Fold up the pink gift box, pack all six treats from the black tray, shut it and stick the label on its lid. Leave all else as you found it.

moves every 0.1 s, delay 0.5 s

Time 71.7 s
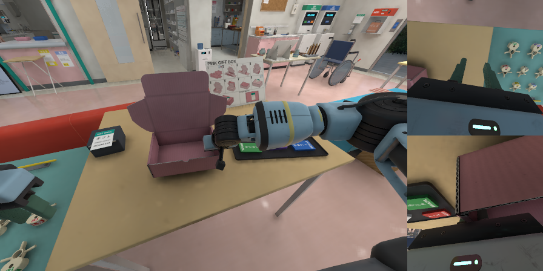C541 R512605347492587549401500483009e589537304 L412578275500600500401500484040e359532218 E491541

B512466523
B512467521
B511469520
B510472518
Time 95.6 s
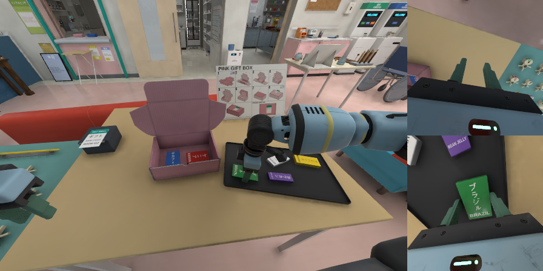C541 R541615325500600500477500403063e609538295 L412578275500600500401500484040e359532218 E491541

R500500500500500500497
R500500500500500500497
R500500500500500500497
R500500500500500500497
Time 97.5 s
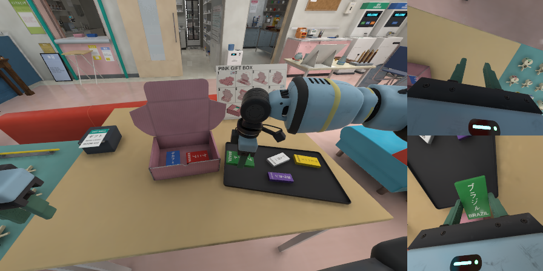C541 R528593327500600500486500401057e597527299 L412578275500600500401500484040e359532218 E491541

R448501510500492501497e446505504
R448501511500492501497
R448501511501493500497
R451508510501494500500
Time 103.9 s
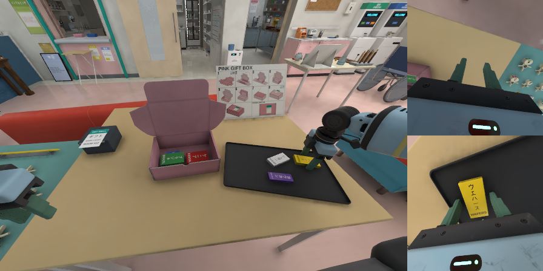C541 R608615339500600500477500403062e635541269 L412578275500600500401500484040e359532218 E491541

R500500500500500500497
hold
R500500500500500500497
hold
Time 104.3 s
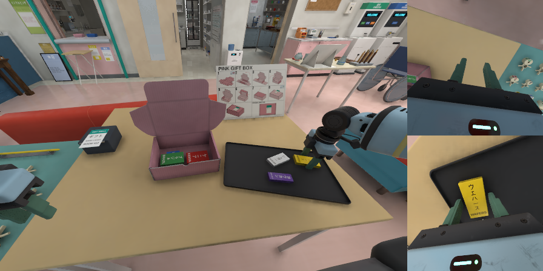C541 R608615339500600500477500403056e635541269 L412578275500600500401500484040e359532218 E491541

R500500500500500500497
hold
R500500500500500500497
hold
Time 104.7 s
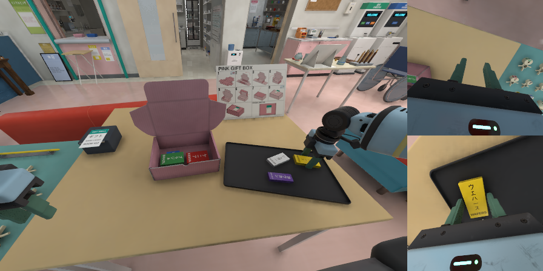C541 R608615339500600500477500403050e635541269 L412578275500600500401500484040e359532218 E491541

R500500500500500500497
hold
R500500500500500500497
R500500500500500500497
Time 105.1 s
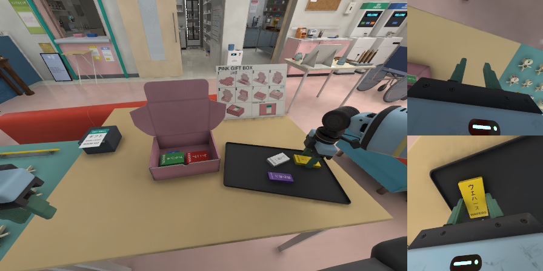C541 R608615339500600500477500403045e635541269 L412578275500600500401500484040e359532218 E491541

R500500500500500500497
R500500500500500500497
R500500500500500500497
R499497500500500500497
R493479501500502500497
R485460501500506499497e499487502
R473455501500510499497e496484506
R464460501500514500497e491486511
R457469502500516500497e486487518
R452477503500516500497e483489521
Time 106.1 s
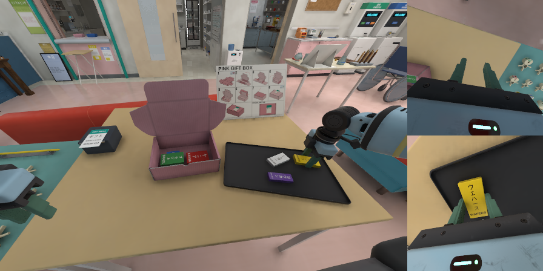C541 R607613339500600500477500403044e635540269 L412578275500600500401500484040e359532218 E491541

R448486503500515501497e479489524
R446494502499515501497
R446498503500515501497
R445500503500515500497
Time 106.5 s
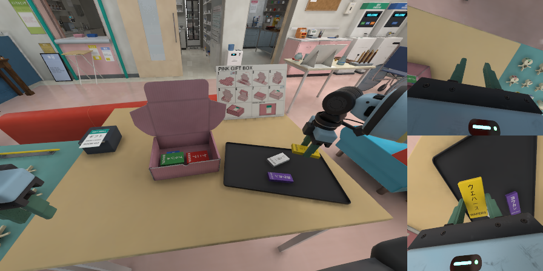C541 R595595339500600500461501408044e632534273 L412578275500600500401500484040e359532218 E491541

R445500502500515500497e467492526
R445500502500516501497
R446499503500516501500
R445500502500515501500
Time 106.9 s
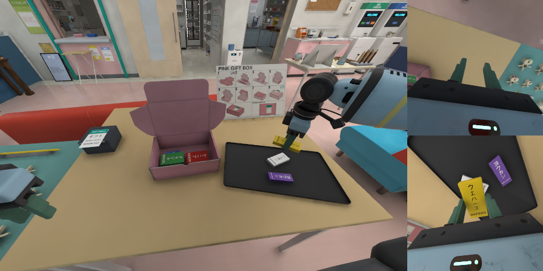C541 R572590340501600500441500419044e622530284 L412578275500600500401500484040e359532218 E491541

R445501502500515500500e458496520
R446500503500515500500e457495517
R446499503501515501500e456497515
R446500502500515501500e453499513
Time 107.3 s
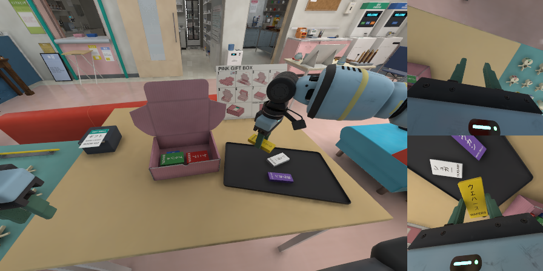C541 R549590341500600500424500436044e607528295 L412578275500600500401500484040e359532218 E491541

R445500502500515501500e452500510
R446502502500514500500e450502507
R452512502501513500500e454507505
R462527502500511500500e462517503
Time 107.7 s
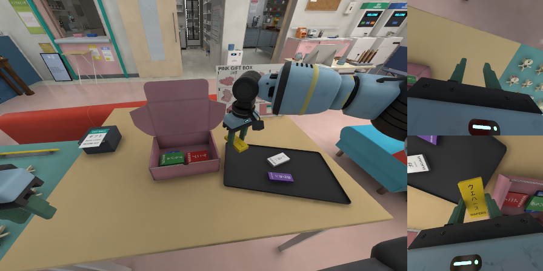C541 R525590342501600500411501455044e588527303 L412578275500600500401500484040e359532218 E491541

R478539502500506501497e478521502
R492548501
R500537501501500500500
R501521500501500500514
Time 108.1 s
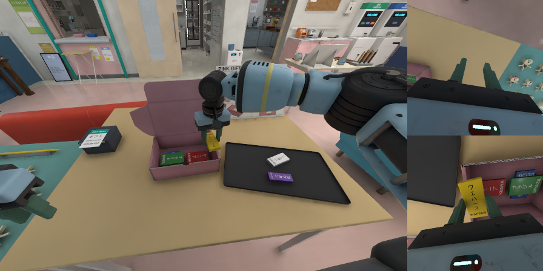C541 R502591343501600499403500475044e566528306 L412578275500600500401500484040e359532218 E491541

R500508500
hold
hold
R501497500
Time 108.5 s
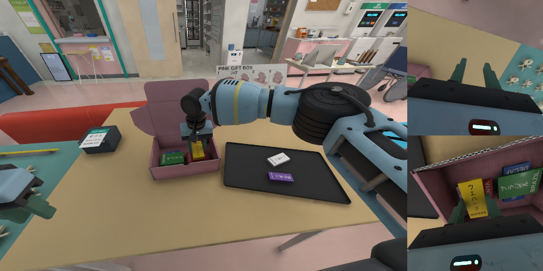C541 R493608344500600499401500483044e559537307 L412578275500600500401500484040e359532218 E491541

R502477500
R504457499
R511454499500496500500e514474498
R519465499500492500500e520479498
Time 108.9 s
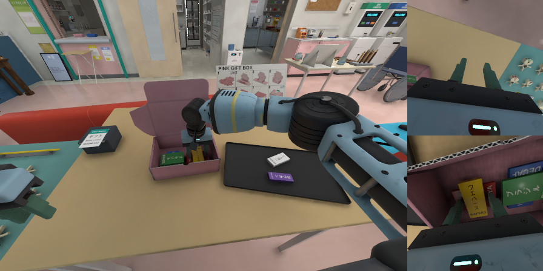C541 R493611344500600500401500483058e559539307 L412578275500600500401500484040e359532218 E491541

R523477500500487500500e524486497
R525487500499483500506e523493498
R528494499499481499500e526497497
R530497499500481500500e529497496
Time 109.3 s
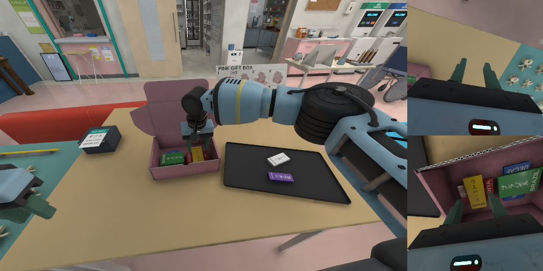C541 R496597344500600500402500481058e563531307 L412578275500600500401500484040e359532218 E491541

R533499499500481500500e531499495
R534500499500481499500
R533501499500481499500
R533501499500481500500
